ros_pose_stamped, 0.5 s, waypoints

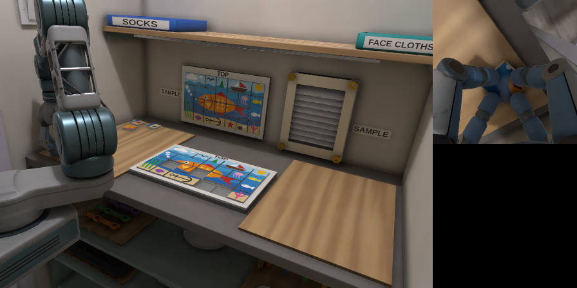R 367 222 30, 0 0 -100, -12 99 0, 28, tips 0 -23 155, 23 0 155, 0 23 155, -24 0 155. Base. Camera -266 -631 455, 84 40 -37, 45 -89 6
pose: {position: {x: 0.3668, y: 0.2216, z: 0.0301}, orientation: {x: -0.059, y: 0.998, z: -0.001, w: 0.002}}
gripper: {position: 0.0278}
thumb: {thumb_x: 0.0000, thumb_y: -0.0234, thumb_z: 0.1550}
index: {index_x: 0.0231, index_y: 0.0000, index_z: 0.1551}
middle: {middle_x: 0.0000, middle_y: 0.0234, middle_z: 0.1547}
ring: {ring_x: -0.0236, ring_y: 0.0000, ring_z: 0.1551}
base: {forward: 0.0000, left: 0.0000, turn_left: 0.000}

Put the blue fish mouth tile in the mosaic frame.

pose: {position: {x: 0.3672, y: 0.2209, z: 0.0415}, orientation: {x: -0.055, y: 0.998, z: -0.002, w: 0.002}}
gripper: {position: 0.0128}
thumb: {thumb_x: 0.0000, thumb_y: -0.0140, thumb_z: 0.1506}
index: {index_x: 0.0055, index_y: 0.0000, index_z: 0.1468}
middle: {middle_x: 0.0000, middle_y: 0.0068, middle_z: 0.1473}
ring: {ring_x: -0.0061, ring_y: 0.0000, ring_z: 0.1468}
